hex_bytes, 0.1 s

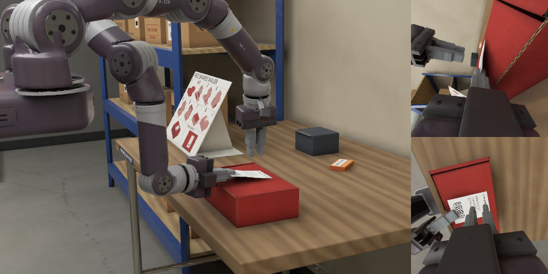R 119 347 1330, -2 98 18, 95 -4 31, 17. L 46 397 1292, 77 14 62, -12 99 -8, 0. Base. Camera 494, -1 23 97, 100 3 0

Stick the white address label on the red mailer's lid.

7F47F58A37FD7F57F6D1A800800800800800800FF4800800800
